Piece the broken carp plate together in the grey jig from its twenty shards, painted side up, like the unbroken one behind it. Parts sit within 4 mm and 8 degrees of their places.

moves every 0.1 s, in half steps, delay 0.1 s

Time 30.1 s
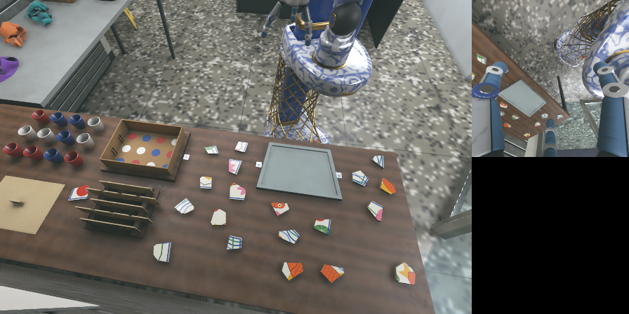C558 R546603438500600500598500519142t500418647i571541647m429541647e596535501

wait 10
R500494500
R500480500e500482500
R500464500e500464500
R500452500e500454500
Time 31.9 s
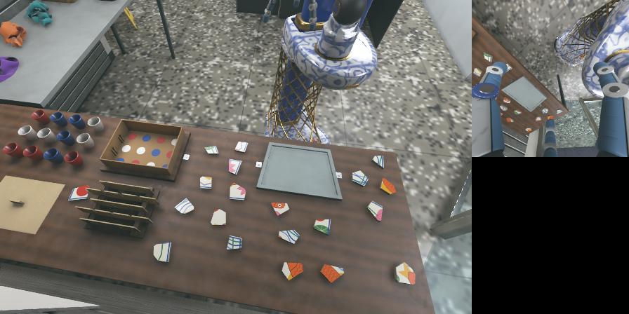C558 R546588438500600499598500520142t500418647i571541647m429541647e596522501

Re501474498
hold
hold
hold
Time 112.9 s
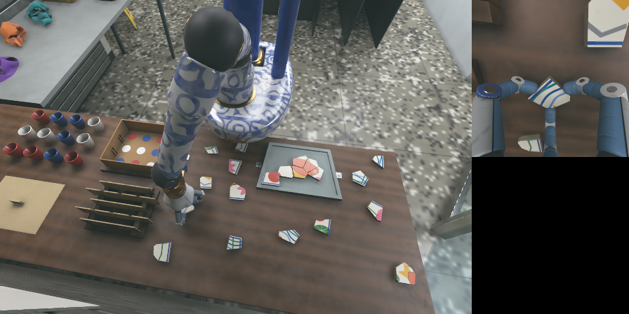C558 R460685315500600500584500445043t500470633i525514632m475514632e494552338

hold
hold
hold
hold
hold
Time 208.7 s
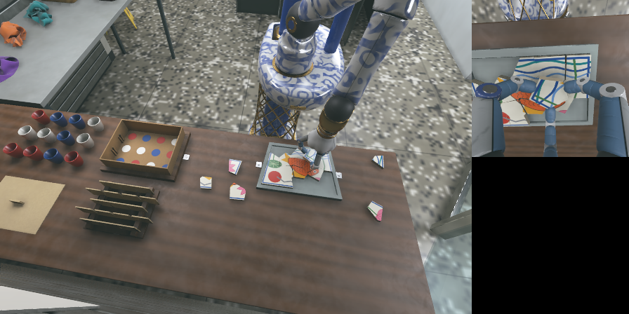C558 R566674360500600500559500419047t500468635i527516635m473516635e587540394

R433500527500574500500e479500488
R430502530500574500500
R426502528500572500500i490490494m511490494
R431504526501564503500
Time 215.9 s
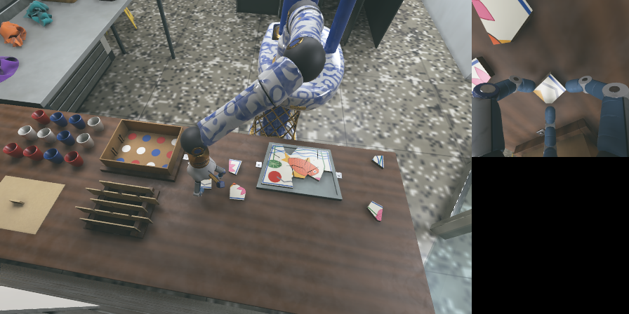C558 R475683338500600500403500474052t500466635i530517635m471517635e541582366

R500512500
hold
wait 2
Rt500506498i495497498m504498498
hold
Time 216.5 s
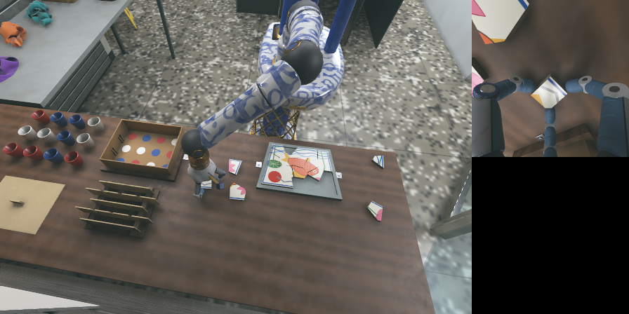C558 R475685338500600500403500474052t500466635i529517635m471517635e540582366

Rm504498498
Rt500497501i501501500m499500500
Rt500501499i496498498m505497498
Rt500506497i490494495m510494495
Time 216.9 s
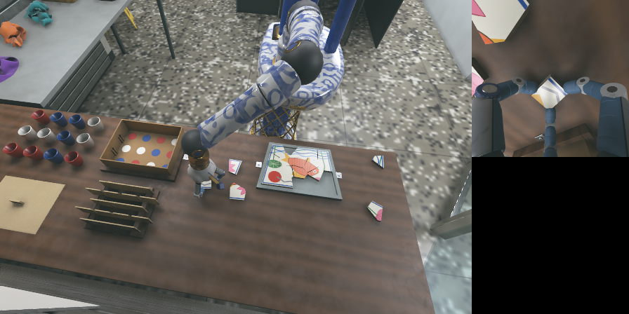C558 R475685338500600500403500474047t500469634i527516633m473516634e540582366

Rt500510496i487492493m514492493
hold
Ri488494494
hold
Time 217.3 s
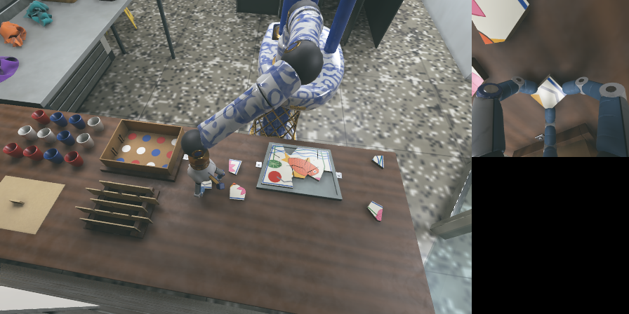C558 R475685338500600500403500474043t500470634i525514632m474515633e540582366

hold
hold
R504480500
R515462500500502500500
R542454499e546464501
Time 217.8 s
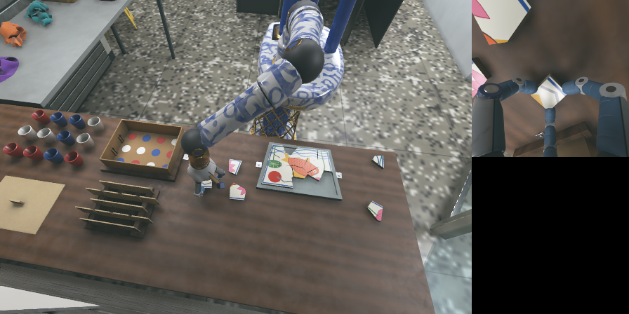C558 R476681338500600500403500475043t500470634i525514632m474515633e542579366

R571458499500502500500
R596468495500504500500
R609480497
R615490497501504498500e589470512
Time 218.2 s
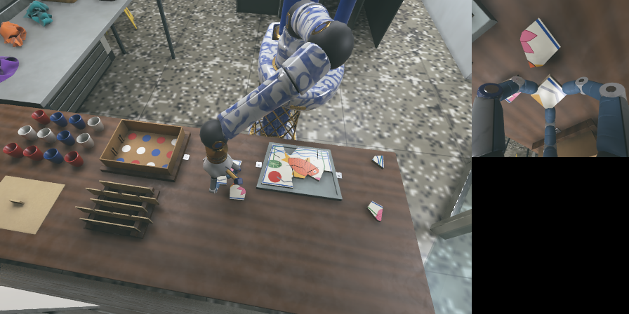C558 R497674337500600499403500477043t500470634i525514632m474515633e558570367

R615496497501504498500e587478515
R616498495501506498500e586480519
R615500497501506498500e582480524
R614500495e577480528
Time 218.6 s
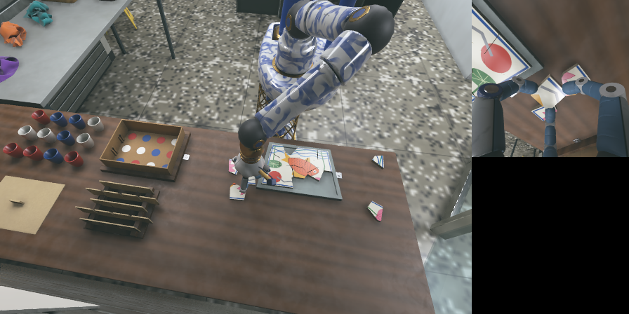C558 R522674337501600500402501481043t500470634i525514632m474515633e576565372

R614500495499504497500e576486532
R616500495499504497500
R614502496500504500500
R600504497500504500500
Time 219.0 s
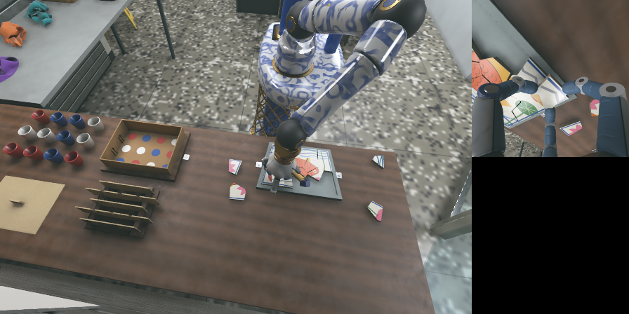C558 R543674336501600499401501483043t500470634i525514632m474515633e592563379

R582506498
R558510498
R536512499e521510507
R518508499e513510501
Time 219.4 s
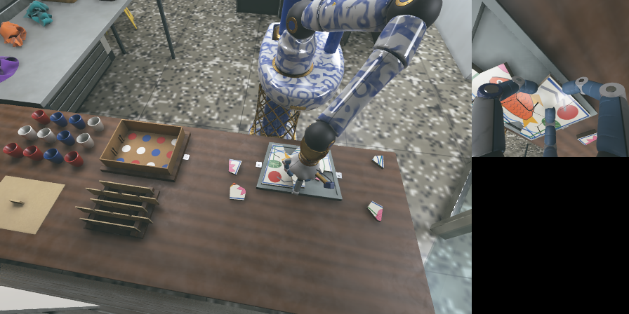C558 R557677335501600499401501484043t500470634i525514632m474515633e599563383

hold
hold
hold
hold
